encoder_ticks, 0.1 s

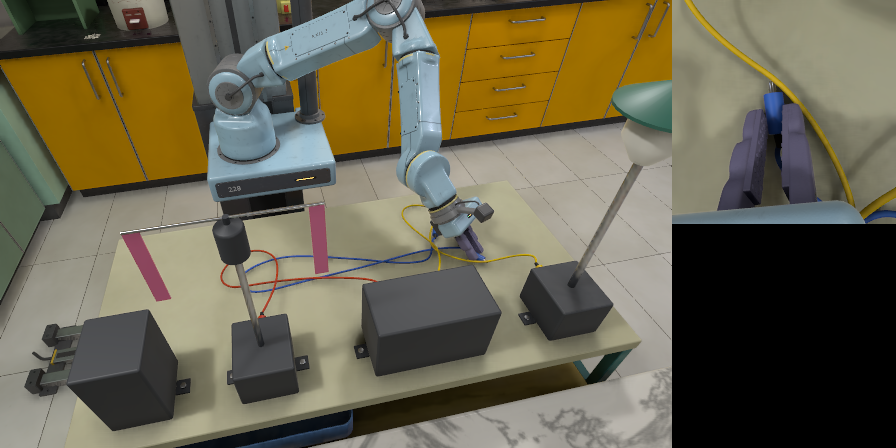R joints -73 61 -46 105 125 38 64, 545 419 18, 55 43 -72, 62 -79 0, 12. Torso joints 542. Base. Camera 1054 58 631, -72 12 -68, 20 98 -3
1222,2747,1521,3241,3471,2482,2779,12,542,0,0,2048

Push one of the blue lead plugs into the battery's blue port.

1218,2739,1519,3247,3472,2474,2786,0,542,0,0,2048
